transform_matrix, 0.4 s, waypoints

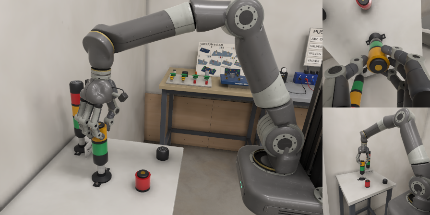R 638 67 196, 7 1 -100, 43 90 4, 45, tips 0 -31 175, 30 20 177, 0 37 179, -30 19 176. Base. Camera 338 769 591, 13 -91 -39, -99 -16 4
matrix: -0.898 0.433 0.075 0.638 0.435 0.900 0.010 0.067 -0.063 0.041 -0.997 0.196; gripper: 0.045; thumb: 0.000 -0.031 0.175; index: 0.030 0.020 0.177; middle: 0.000 0.037 0.179; ring: -0.030 0.019 0.176
base: 0.000 0.000 0.000

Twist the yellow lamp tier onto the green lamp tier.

matrix: -0.449 0.891 0.066 0.636 0.891 0.452 -0.037 0.068 -0.063 0.042 -0.997 0.192; gripper: 0.031; thumb: 0.000 -0.008 0.167; index: 0.030 0.012 0.174; middle: 0.000 0.013 0.173; ring: -0.030 0.014 0.174
